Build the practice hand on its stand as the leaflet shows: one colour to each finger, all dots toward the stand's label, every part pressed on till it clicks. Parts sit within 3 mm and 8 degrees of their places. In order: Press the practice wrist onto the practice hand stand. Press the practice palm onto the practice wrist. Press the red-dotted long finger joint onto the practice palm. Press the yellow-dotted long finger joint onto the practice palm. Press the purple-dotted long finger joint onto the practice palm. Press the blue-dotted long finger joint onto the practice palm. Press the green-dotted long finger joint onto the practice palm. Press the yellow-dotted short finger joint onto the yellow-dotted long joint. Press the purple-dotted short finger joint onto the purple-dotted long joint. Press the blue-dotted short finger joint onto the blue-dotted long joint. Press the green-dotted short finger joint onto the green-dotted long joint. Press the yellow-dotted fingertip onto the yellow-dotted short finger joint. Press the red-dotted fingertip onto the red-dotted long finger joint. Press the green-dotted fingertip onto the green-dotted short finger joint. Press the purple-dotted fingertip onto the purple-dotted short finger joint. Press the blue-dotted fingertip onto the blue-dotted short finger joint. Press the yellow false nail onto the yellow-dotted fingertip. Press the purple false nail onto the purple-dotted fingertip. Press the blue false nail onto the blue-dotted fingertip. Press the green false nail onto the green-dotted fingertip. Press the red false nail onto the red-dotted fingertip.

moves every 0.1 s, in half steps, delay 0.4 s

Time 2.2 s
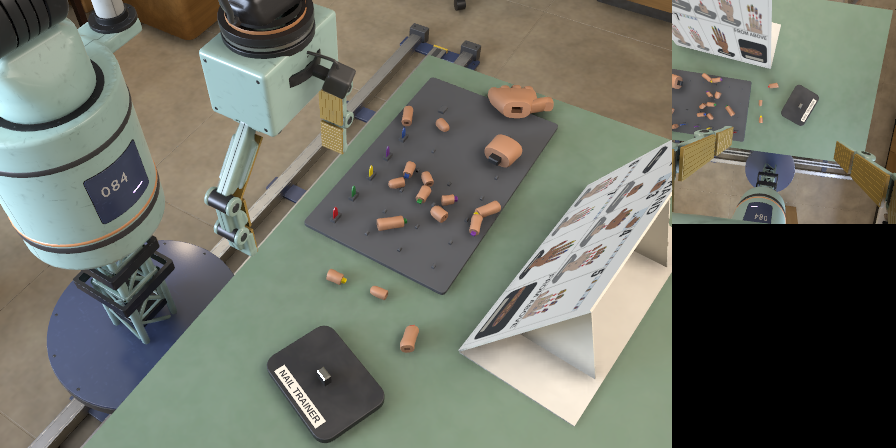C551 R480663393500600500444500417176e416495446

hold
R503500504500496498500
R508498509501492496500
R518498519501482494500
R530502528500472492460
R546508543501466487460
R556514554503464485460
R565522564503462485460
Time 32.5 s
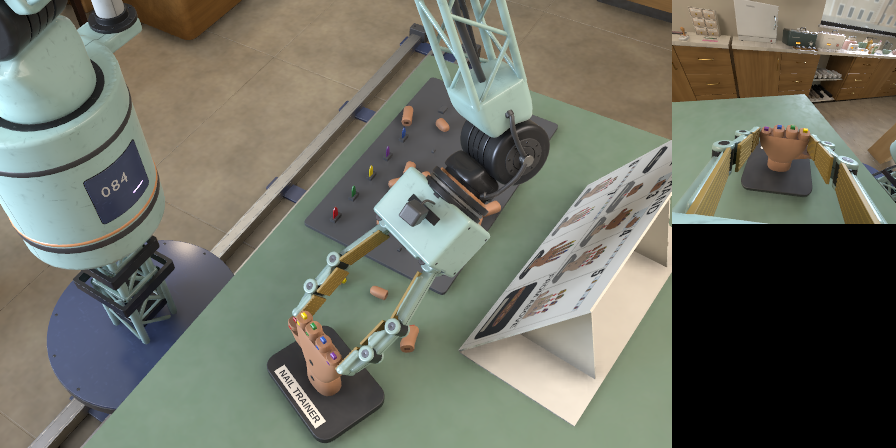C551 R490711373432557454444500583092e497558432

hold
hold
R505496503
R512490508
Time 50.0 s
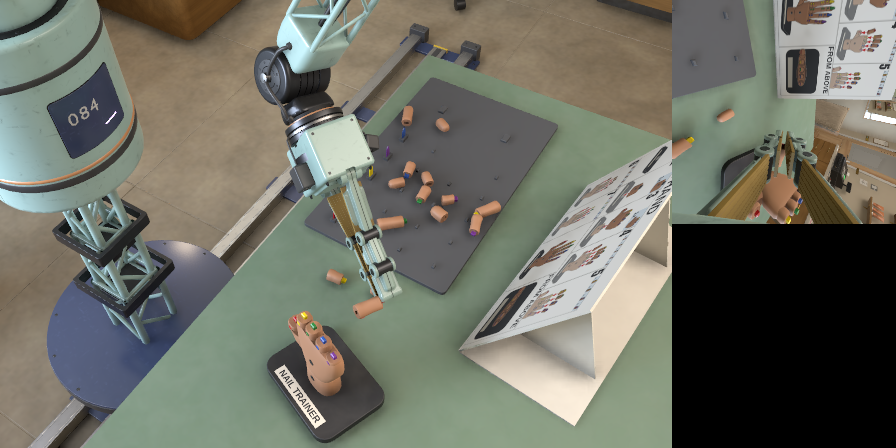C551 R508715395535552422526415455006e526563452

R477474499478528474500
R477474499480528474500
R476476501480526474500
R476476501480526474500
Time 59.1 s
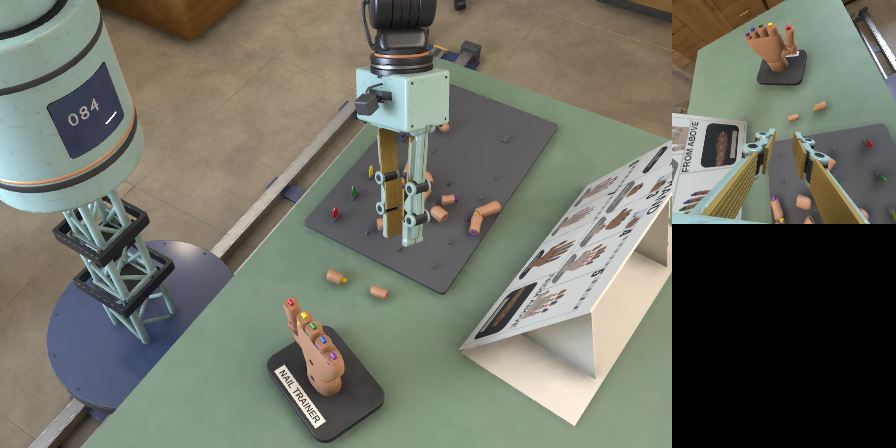C551 R521717426504589456443538573034e511523464

R564496532529502494500
R561496528528502496500
R561496526524502497500
R546496517518500498500
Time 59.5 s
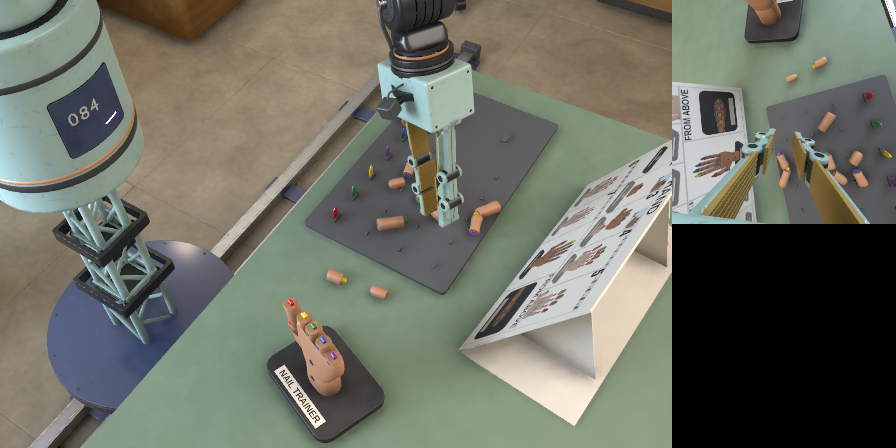C551 R536718436515596477448527581034e508520458

R537494511512500499500
R529492502508500500500
R522494497505500503500
R520496498503500504500
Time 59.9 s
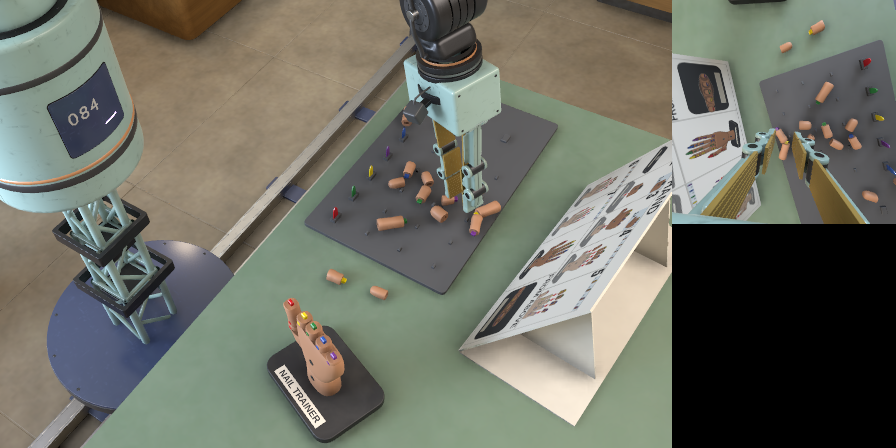C551 R546719443516598492450515585034e508520454

R519496502503502505500
R520498506503502505500
R516500507503500505500
R514500507505500503500
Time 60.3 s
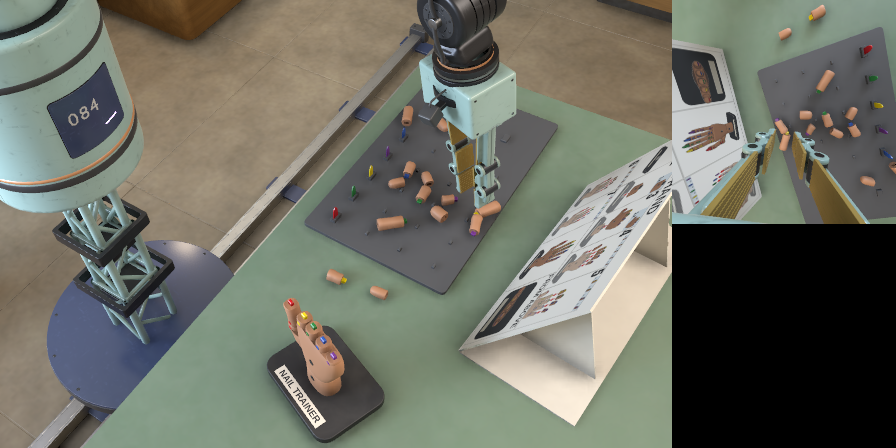C551 R549718444515599497450510586034e507521452

R512500508
R514498507504502501500
R514504509505502505500
R518522508507502513500
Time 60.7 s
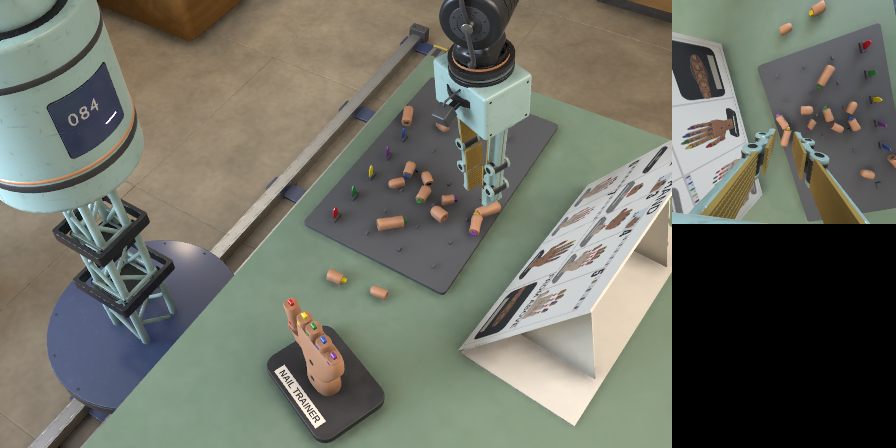C551 R552718445511599500450506586034e508522452

R520534508505502515500
R515530505502502512500
R504518501
R500508500
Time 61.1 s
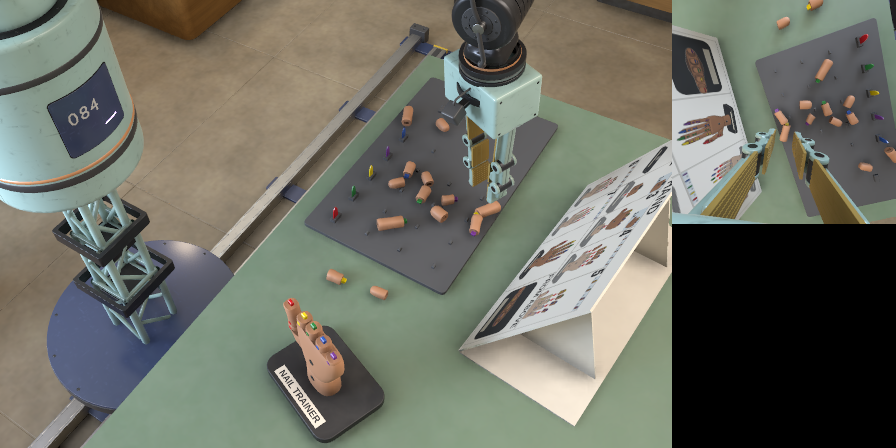C551 R555719446508600503451501587034e510525452

hold
R500502500
hold
hold
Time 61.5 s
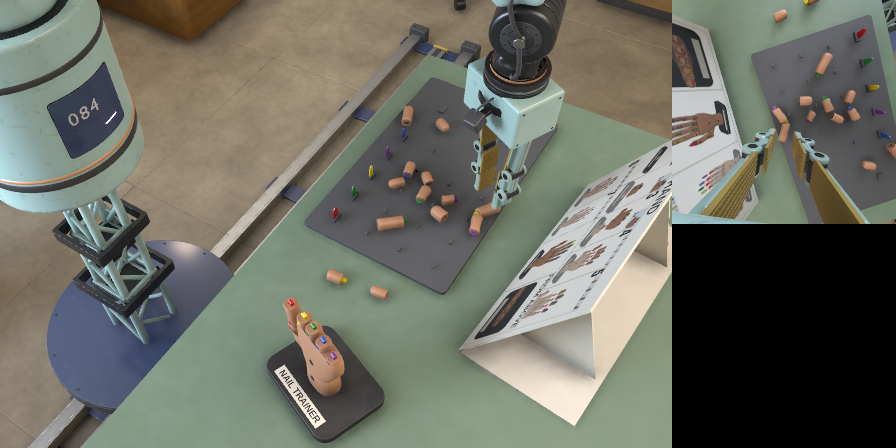C551 R557724447501600505452496588034e513530452

hold
hold
hold
hold
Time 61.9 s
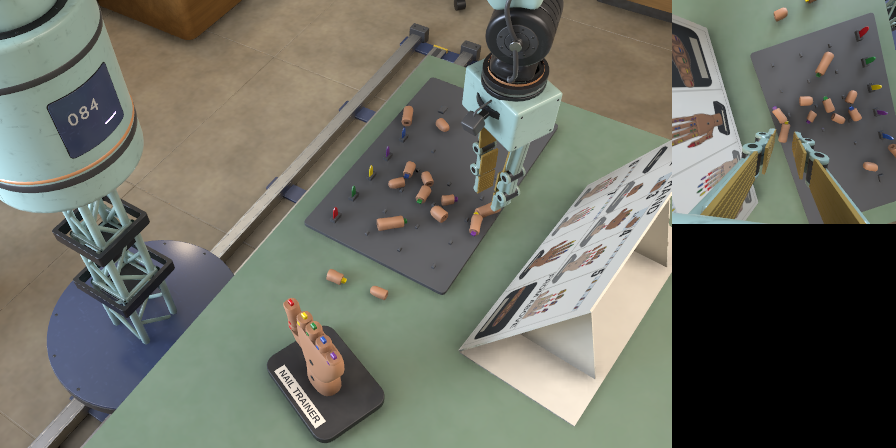C551 R557725447501600505452497588034e513531452

R500516502
R501534504498500500500
R501542506
R503536504
R502524500498500498500
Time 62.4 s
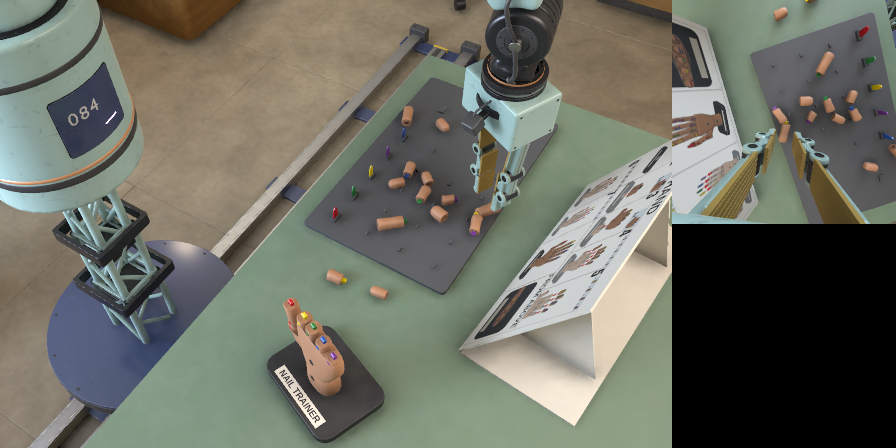C551 R557725447502600505452497588034e514531452

R502516500
R500508500
R500506500
hold
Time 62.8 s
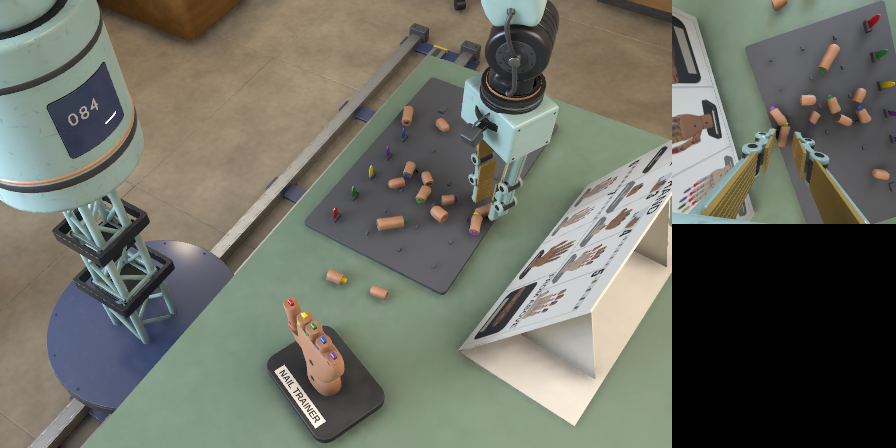C551 R557733448501600504452497588034e517538453

hold
hold
R500502500500500500477
hold
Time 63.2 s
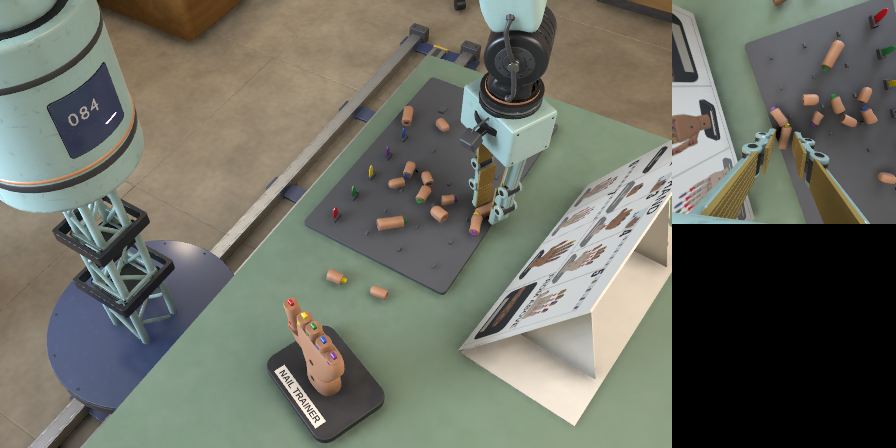C551 R558734448501600503452498588034e517539453

hold
hold
hold
hold
hold
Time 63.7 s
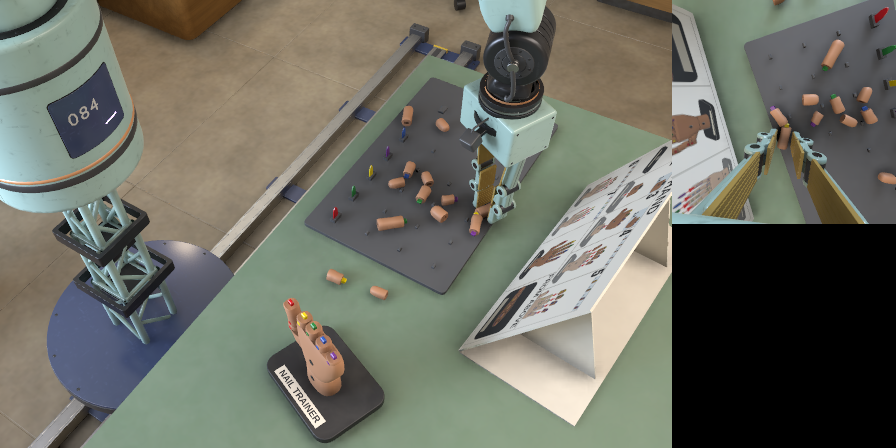C551 R558735448501600503452498588019e517539453

hold
R500492500
R499486504
R499474516
R501470535
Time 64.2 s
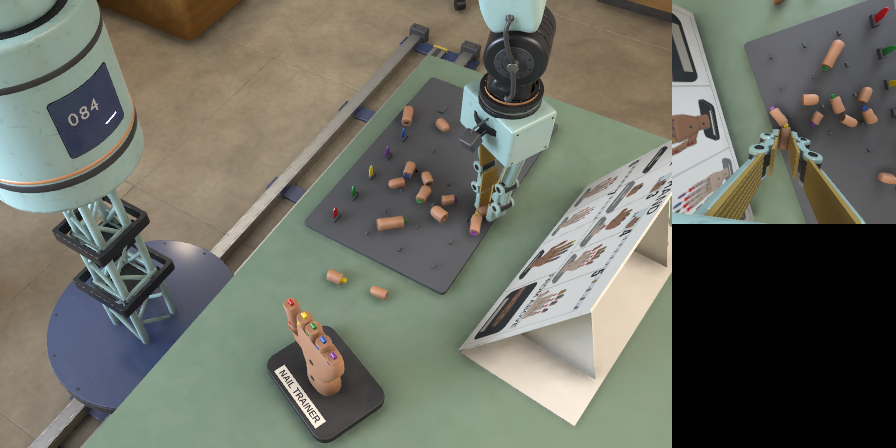C551 R558735448502600503452498588019e517539453

R503470561498500502500
R503478581
R505492593496500503500
R506500595
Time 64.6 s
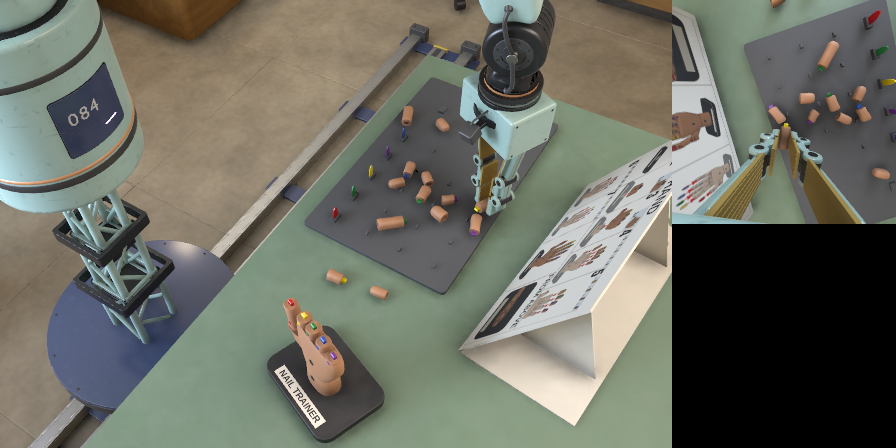C551 R558730451502600503452498588019e516535456

R504510589498498502500
R502516579
R502516557500500500500
R501514535
